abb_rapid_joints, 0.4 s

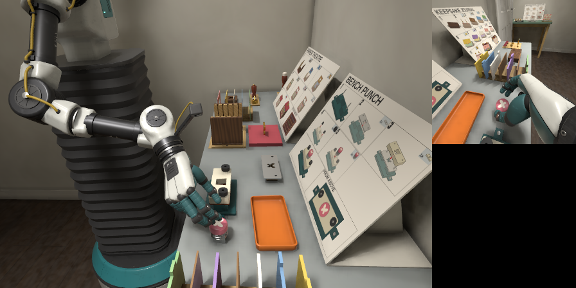R joints -10 37 85 -13 -54 130, 410 -575 84, 61 -7 -79, -12 -99 -1, 41, tips 15 19 124, 24 75 125, 6 75 125, -10 40 65, -22 39 59. Torso joints 451. Base. Camera 439 -999 460, -3 88 -47, 100 0 -7
MoveAbsJ [-9.7,37.1,85.3,-13.4,-54.1,130.0], vmax, fine, tool0;
g_MoveTo 40.6;
Set_thumb [15.2,19.1,124.3];
Set_index [24.0,74.8,125.4];
Set_middle [6.1,74.6,125.0];
Set_ring [-10.0,40.3,65.2];
Set_little [-21.8,39.3,58.9];
Set_torso [451.3];
Set_base [0.0,0.0,0.0];

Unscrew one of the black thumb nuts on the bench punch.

MoveAbsJ [12.5,25.7,80.5,-12.4,-93.1,113.5], vmax, fine, tool0;
g_MoveTo 34.6;
Set_thumb [15.2,22.7,124.3];
Set_index [24.0,72.0,125.4];
Set_middle [6.1,71.7,125.0];
Set_ring [-10.0,40.4,65.7];
Set_little [-21.5,39.3,59.2];
Set_base [-0.1,-0.1,0.0];
